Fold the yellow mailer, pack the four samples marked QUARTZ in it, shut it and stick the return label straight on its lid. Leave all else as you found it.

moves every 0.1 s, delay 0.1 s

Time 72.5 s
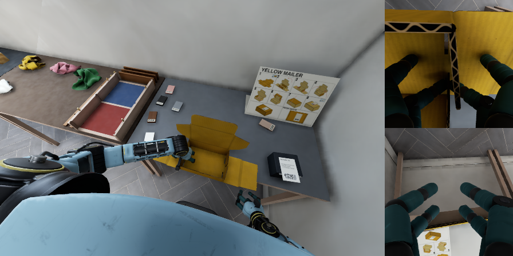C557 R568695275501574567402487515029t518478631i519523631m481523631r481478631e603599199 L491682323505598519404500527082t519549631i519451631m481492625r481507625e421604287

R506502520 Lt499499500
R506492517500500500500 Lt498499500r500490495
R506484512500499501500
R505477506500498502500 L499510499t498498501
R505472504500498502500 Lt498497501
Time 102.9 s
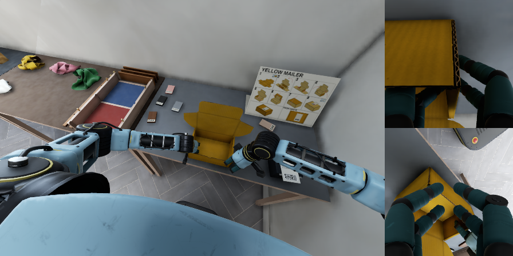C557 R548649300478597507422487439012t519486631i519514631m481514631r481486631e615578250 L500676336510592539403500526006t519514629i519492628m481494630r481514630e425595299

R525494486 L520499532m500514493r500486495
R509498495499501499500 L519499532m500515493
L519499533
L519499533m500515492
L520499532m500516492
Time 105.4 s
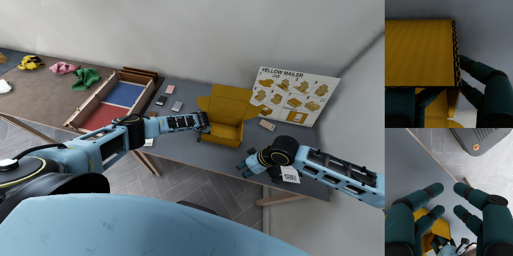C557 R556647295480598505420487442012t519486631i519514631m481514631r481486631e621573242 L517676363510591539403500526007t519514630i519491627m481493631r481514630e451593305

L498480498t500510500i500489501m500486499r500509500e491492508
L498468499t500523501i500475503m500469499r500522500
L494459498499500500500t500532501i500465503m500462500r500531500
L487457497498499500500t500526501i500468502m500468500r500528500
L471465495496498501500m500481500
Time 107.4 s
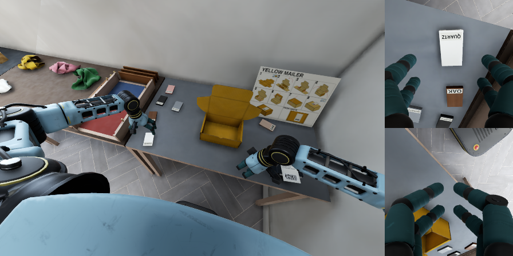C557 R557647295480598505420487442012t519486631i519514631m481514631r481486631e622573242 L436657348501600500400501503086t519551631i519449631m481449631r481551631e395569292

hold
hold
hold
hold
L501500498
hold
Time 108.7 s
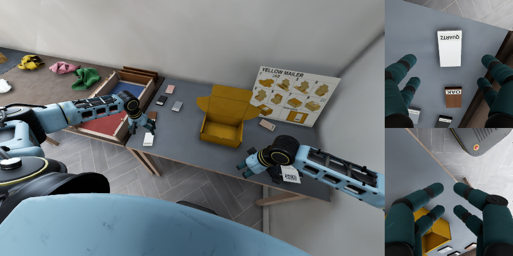C557 R557647295480598505420487442012t519486631i519514631m481514631r481486631e622573242 L436659348500600500400500503085t519550631i519449631m481449631r481550631e395570293

L498550498500498500500t500495500i500504500m500504500r500494500
L499538498t500495500i500504500m500504500r500494500
L500528498t500495500i500505500m500504500
L500520498t500495500i500504500m500504500r500495500
L500515499t500495500i500505500m500504500r500495500
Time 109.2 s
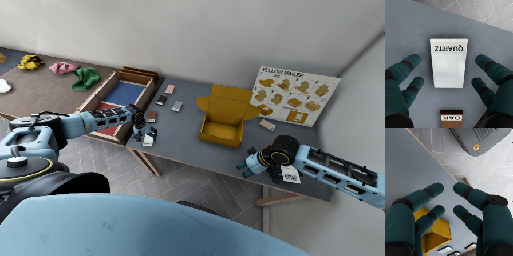C557 R557647295480598505420487442012t519486631i519514631m481514631r481486631e621572242 L435679348500600499400500500069t519542631i519456631m481455631r481541631e403581295

L500509499t500495500i500505500m500504500r500495500
Lt500495500i500505500m500505500r500495500
Lt500495500i500505500m500505500r500495500
Lt500495500i500505500m500505500r500495500
Lt500495500i500505500m500505500r500495500
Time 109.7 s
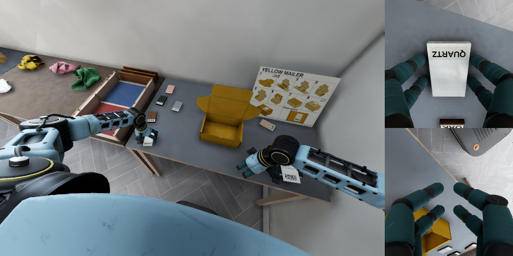C557 R557647295480598505420487442012t519486631i519514631m481514631r481486631e621572242 L435683348500600500400500500056t519534631i519462631m481461631r481535631e404582295

Lt500495500i500505500m500505500r500495500
Lt499500500i500500499m500505500r500495500
Lt500497499i500505499
Lt500491498i500515498m500513498r500487498
L500497499t500484496i500524495m500523495r500478494
L500485499t500478494i500534490m500533490r500468489e495490502
L500471499t500478493i500534489m500533489r500467488
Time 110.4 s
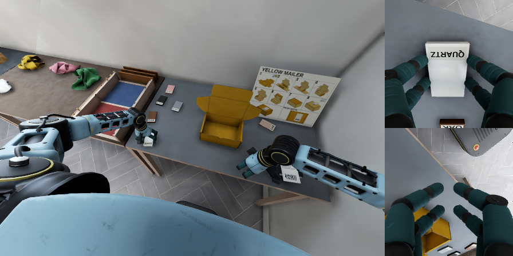C557 R557647295480598505420487442012t519486631i519514631m481514631r481486631e621572242 L435682348500600500400500500048t519530631i519466631m481466631r481531631e403581295

L499455499500499500500m500534489
L501446498t500479494i500534489
L506444496
L514450491499498500500
L529462484499496500500
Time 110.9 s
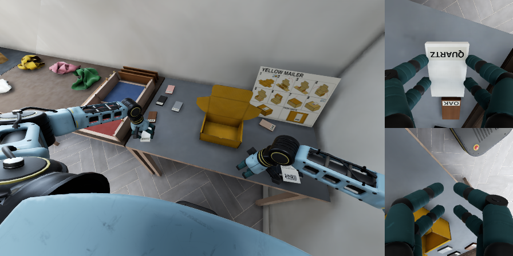C557 R557647295480598505420487442012t519486631i519514631m481514631r481486631e622573242 L436663347500600500400500499048t519529630i519466631m481466631r481530631e395571293

L543475477499494500500
L556486471500493500500
L563494466500492500500
L567498463500491500500
L567499463500491500500e529521517
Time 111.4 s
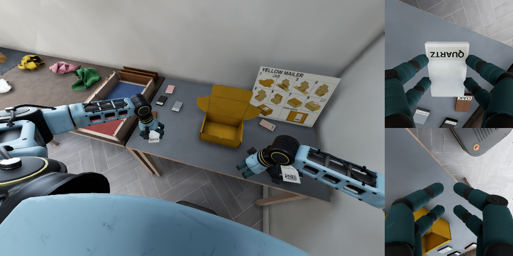C557 R557647295480598505420487442012t519486631i519514631m481514631r481486631e621573242 L457655337500600500401500489048t519529630i519466631m481466631r481530631e399574296

L568499463500491500500e534522518
L568499463500491499500
L568499463500491499500
L567499463500491499500
L567499463500491500500
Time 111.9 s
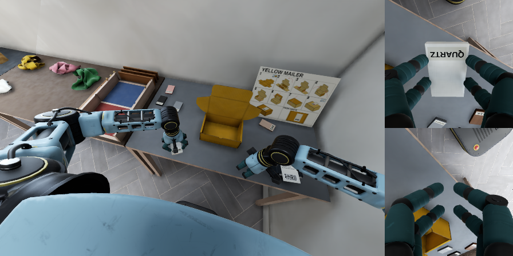C557 R557647295480598505420487442012t519486631i519514631m481514631r481486631e621573242 L483655323500600500403500477048t519529630i519466631m481466631r481530631e412583302

L563499465500491500500
L544499475
L523499486500497499500
hold
hold
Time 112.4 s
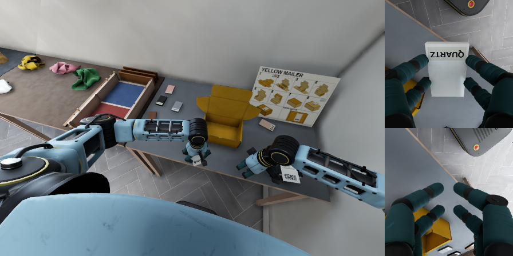C557 R556647295480598505420487442012t519486631i519514631m481514631r481486631e621573242 L506655312499600500406499467048t519529630i519466631m481466631r481530631e430592304

hold
hold
hold
B501502497
B505509489
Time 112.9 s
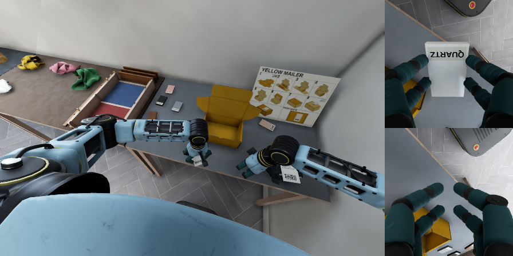C557 R557647295480598505420487442012t519486631i519514631m481514631r481486631e621573242 L506655311500600500406500466048t519529630i519466631m481466631r481530631e431592304

B511519477
B518529465
B523538455
B528545446
B532551439
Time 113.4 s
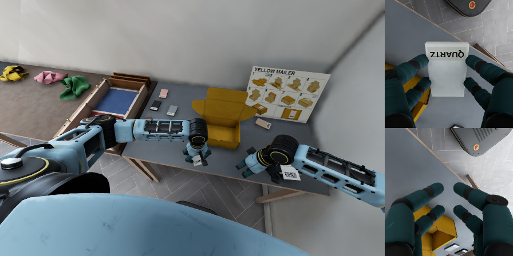C557 R556647296480598505420487442012t519486631i519514631m481514631r481486631e619573243 L506655312500600500406500467048t519529630i519466631m481466631r481530631e429592309

B535554433
B537556430
B537557430
B536556432
B534552435
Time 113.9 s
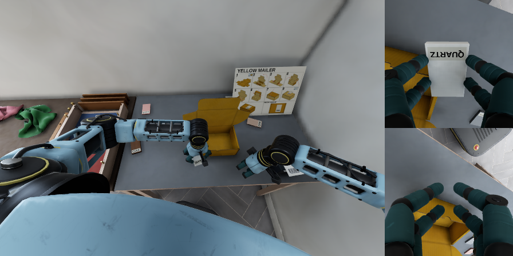C557 R557647296480598505420487442012t519486631i519514631m481514631r481486631e619573241 L506655312500600500406500467048t519529630i519466631m481466631r481530631e430592308

B531547441
B526542449
B521534459
B515525470
B509515482
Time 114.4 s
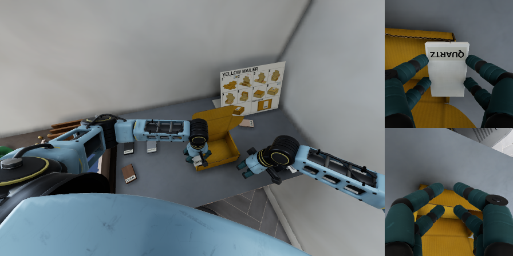C557 R557647295480598505420487442012t519486631i519514631m481514631r481486631e622573241 L507655311500600499406500467048t519529630i519466631m481466631r481530631e431592303

hold
hold
hold
hold
hold
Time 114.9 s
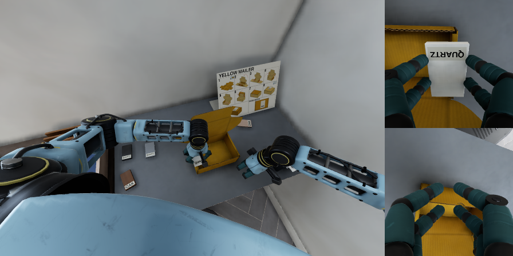C557 R556647295480598506420487442012t519486631i519514631m481514631r481486631e621573242 L506655311500600500406500467048t519529630i519466631m481466631r481530631e430592304

hold
hold
hold
hold
R513499516500492500500t500492500i500509500m500508500r500492500 L521499511t500481495i499533490m499532490r499469489
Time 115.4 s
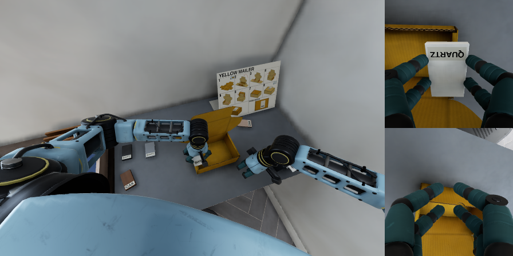C557 R557647295480598505420487442012t519486631i519514631m481514631r481486631e621573242 L506655311500600500406500467048t519529630i519466631m481466631r481530631e430592304

R526499535500484500500t500482500i500519500m500518500r500482500 L541501524t500482496i499530491m499530491r499471490
R536499550500477500500i500517500 L553507531t500484496i499529492m499528492r499473491
R539500553500475500500 L551516528i499528493m499527493r499474492
R539499552501475500500 L540525521t500485497i499527493m499526493r499475492
R538498551501475499500 L529532513i499526493m499526493r499476492
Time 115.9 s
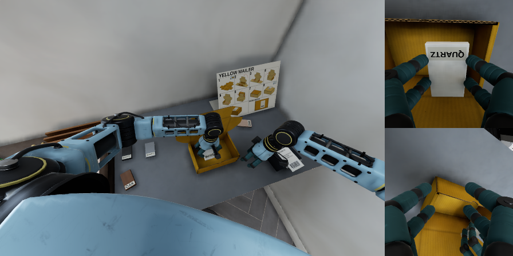C557 R567647309479598500435486426046t519469631i519530631m481530631r481470632e619572248 L521658320499600499406499466048t519530630i519466631m481466631r481530631e446592306

R537498551501475499500 L517538507i499526494m499525493
R535498549501477499500 L509541503t500485497i499525494r499476493
R524499534501484499500 L503539501
R512499517 L500535501
L498527499
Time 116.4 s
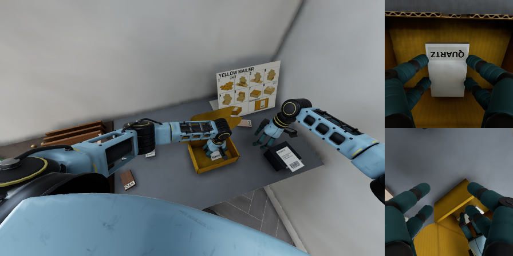C557 R582647330479598493464486408048t519468631i519532631m481532631r481468631e609572262 L529673324500600499406499466048t519530631i519466631m481466631r481530631e460595301

L498519498t500486497i499525494m499524494r499477493
L499510498
hold
hold
hold
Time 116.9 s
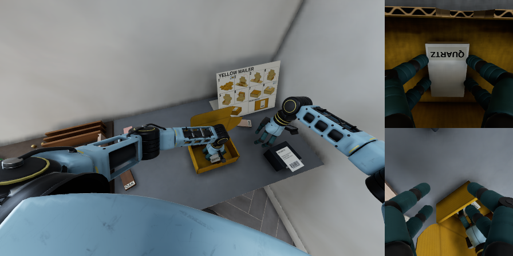C557 R583647332481598494465487407048t519468631i519532631m481532631r481468631e609572263 L529682325500600500406500467048t519530631i519466631m481466631r481530631e463597299

hold
R499499499
hold
L498498499
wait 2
L498499500
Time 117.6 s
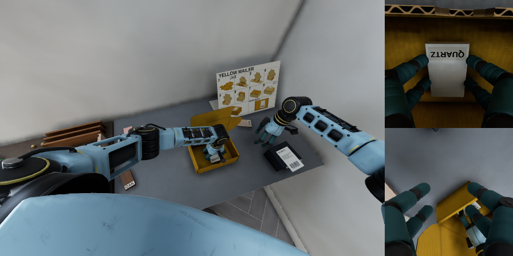C557 R583647332481598494465487407048t519468631i519532631m481532631r481468631e609572263 L529682324500600500406500467048t519530631i519466631m481466631r481530631e463597299

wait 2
L499497499t500493499i500513498m500512498r500488497
L500493499t500499500i500499500m500499500r500499500
L500482498t500502500i500498500m500498500r500502500
L500470498t500504500i500496500m500496500r500504500
L500457498t500512500i500491500m500491500r500512500e487488515
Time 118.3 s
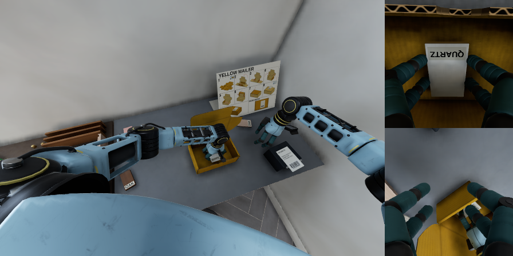C557 R583647332481598494465487407048t519468631i519532631m481532631r481468631e609572263 L529678324500600500406500466052t519532631i519463631m481463631r481532631e461596300

L498450497t500521500i500482500m500483500r500520500
L490451494t500517500i500487500m500487500r500517500
L479458491t500509500
L460472485499501500500
L442484480
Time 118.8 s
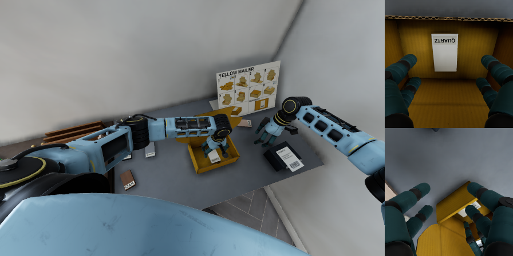C557 R583647332481598493465487407048t519468631i519532631m481532631r481468631e609572263 L527661323500600500406500467086t519551631i519449631m481449631r481550631e453592305

L429494475499502501500
L422499473
L420501473499502501500
L421501475e427480481
L423500481499502501500e432473479
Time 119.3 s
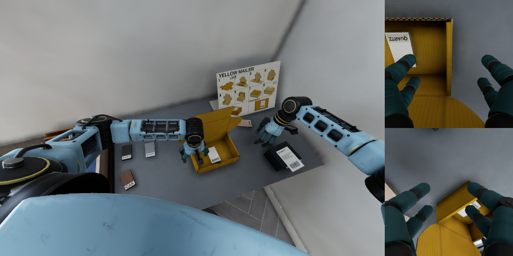C557 R583647332481598493465487407048t519468631i519532631m481532631r481468631e609572263 L499657313501600500405501469087t519551631i519448631m481449631r481552631e424591302

L425500490499502501500e438467477
L428501505499502501500e446464477
L430501519500502501500
L434501534500502501500
L436500545
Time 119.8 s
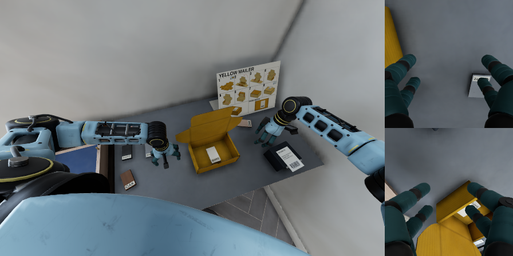C557 R583647332481598493465487407048t519468631i519532631m481532631r481468631e609572263 L465657312500600500404500472087t519551631i519448631m481449631r481552631e395574290

L439500552500502500500
L443500551
L459499536
hold
L494499504
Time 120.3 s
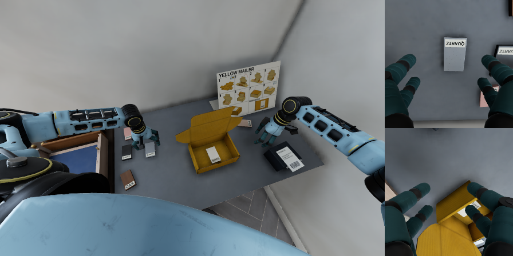C557 R583647332481598493465487407048t519468631i519532631m481532631r481468631e609572263 L442658331501600499404501474087t519551631i519448631m481449631r481552631e390567287

hold
hold
hold
hold
L501500499
hold
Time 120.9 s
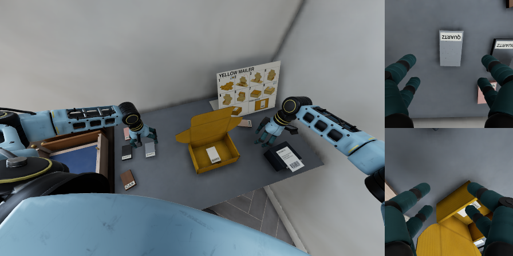C557 R583647332481598493465487407048t519468631i519532631m481532631r481468631e609572263 L441658332500600500403500474087t519551631i519448631m481449631r481552631e390567287

hold
L501500499
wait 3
L499521497500501500500t500495500i500505500m500505500r500495500
L497542496500502500500
L497553496i500505500r500495500
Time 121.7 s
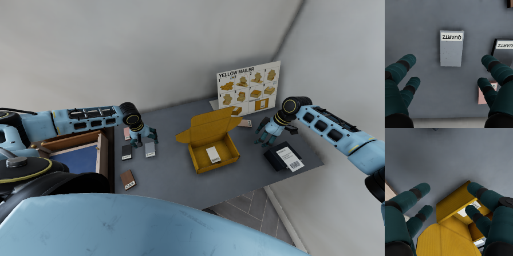C557 R583647332481598493465487407048t519468631i519532631m481532631r481468631e609572263 L441659332500600500403500474085t519550631i519449631m481449631r481551631e390568287

L498549497t500495500i500505500m500505500r500495500
L499538498t500495500i500505500m500505500r500495500
L500528498t500495500i500505500m500505500r500495500
L500519498t500495500i500505500m500505500r500495500
L501514498t500495500i500505500m500505500r500495500
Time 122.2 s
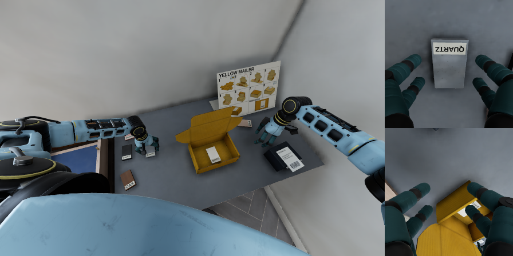C557 R583647332481598493465487407048t519468631i519532631m481532631r481468631e609572263 L440679331500600499403500475070t519542631i519456631m481457631r481544631e396577289

L500509499t500495500i500505500m500505500r500495500
Lt500495500i500505500m500505500r500495500
Lt500495500i500505500m500505500r500495500
Lt500495500i500505500m500505500r500495500
Lt500499500i500505500m500505500r500495500
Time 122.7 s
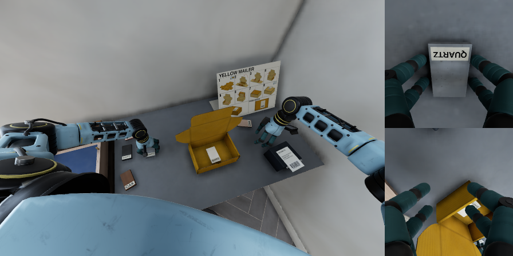C557 R583647332481598493465487407048t519468631i519532631m481532631r481468631e609572263 L441683331500600500403500476056t519535631i519463631m481463631r481537631e397580290

Lt500501500i500505500m500505500r500495500
Li500500499m500501500r500495500
Lt500493499i500508499m500508499r500492499
Lt500487498i500517497m500517497r500483497
L500497499t500483496i500525494m500525493r500475493
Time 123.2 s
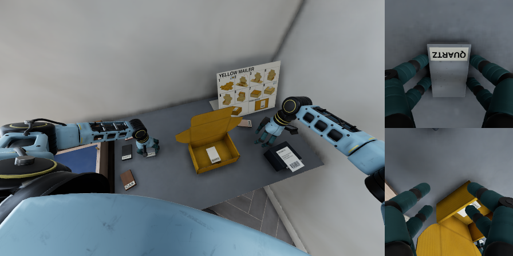C557 R583647332481598493465487407048t519468631i519532631m481532631r481468631e609572263 L440683331500600500403500475050t519533631i519466631m481467631r481533631e397580290

L501484499
L501468499
L502450498r500477494
L502440497
L509442491
